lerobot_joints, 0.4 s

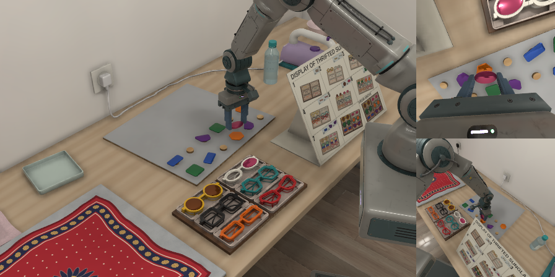R joints 17 53 -13 96 19 33 -2, 546 -236 853, 0 0 -100, 63 78 0, 50. Torso joints 601. Base. Camera 284 1004 1719, 22 -78 -59, -97 -26 -2
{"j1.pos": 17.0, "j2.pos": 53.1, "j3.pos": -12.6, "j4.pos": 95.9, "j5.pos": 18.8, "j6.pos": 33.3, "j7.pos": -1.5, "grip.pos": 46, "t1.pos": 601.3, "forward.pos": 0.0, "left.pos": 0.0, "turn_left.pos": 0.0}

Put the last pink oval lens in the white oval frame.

{"j1.pos": 4.9, "j2.pos": 48.0, "j3.pos": -11.7, "j4.pos": 108.8, "j5.pos": 20.7, "j6.pos": 25.8, "j7.pos": 1.1, "grip.pos": 37, "t1.pos": 600.9, "forward.pos": 0.0, "left.pos": 0.0, "turn_left.pos": 0.0}
